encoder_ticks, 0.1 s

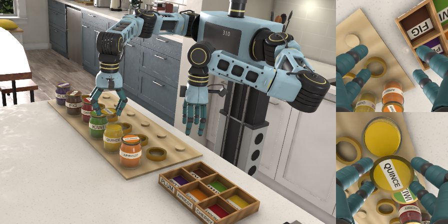R joints 95 -2 -104 43 -76 84 -114, 583 -3 134, 0 0 -100, 92 -38 0, 46, tips 19 -31 131, 19 31 131, -19 32 131, -19 -33 131. L joints 66 59 -61 117 -97 103 112, 425 240 149, 0 0 -100, 53 85 0, 60, tips 19 38 131, 19 -38 131, -19 -38 131, -19 38 131. Torso joints 794. Base. Camera 1072 935 576, -57 -73 -38, -80 59 9
3131,2023,865,2537,1183,3006,754,46,19,-31,131,19,31,131,-19,32,131,-19,-33,131,2798,2719,1356,3376,940,3218,3319,60,19,38,131,19,-38,131,-19,-38,131,-19,38,131,794,0,0,2048

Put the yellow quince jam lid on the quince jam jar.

3132,2030,866,2545,1184,3004,755,45,19,-31,131,19,31,131,-19,31,131,-19,-32,130,2800,2714,1355,3376,939,3221,3324,60,19,38,131,19,-38,131,-19,-38,131,-19,38,131,794,1,32,2048
